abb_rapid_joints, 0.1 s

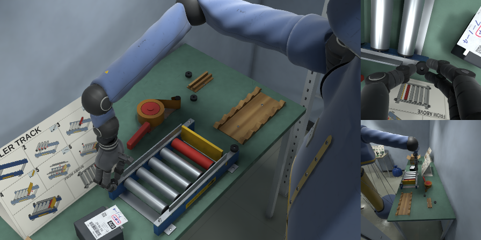R joints 76 39 -98 100 -75 -14 80, 718 -200 93, 1 -1 -100, 33 94 -1, 18, tips 0 -21 176, 15 20 177, -15 19 178. Torso joints 880. Base. Camera 296 779 1460, 14 -68 -72, -98 -20 1
MoveAbsJ [76.0,38.6,-98.2,99.9,-75.4,-14.4,79.8], vmax, fine, tool0;
g_MoveTo 18.0;
Set_thumb [0.0,-20.7,176.0];
Set_index [15.2,20.1,177.5];
Set_middle [-15.2,19.4,177.6];
Set_torso [879.7];
Set_base [0.0,0.0,0.0];

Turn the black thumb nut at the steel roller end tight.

MoveAbsJ [74.7,38.6,-96.0,99.7,-76.9,-15.0,104.5], vmax, fine, tool0;
g_MoveTo 3.4;
Set_thumb [0.0,-8.1,170.7];
Set_index [15.2,9.9,174.1];
Set_middle [-15.2,9.1,174.2];
Set_torso [878.8];
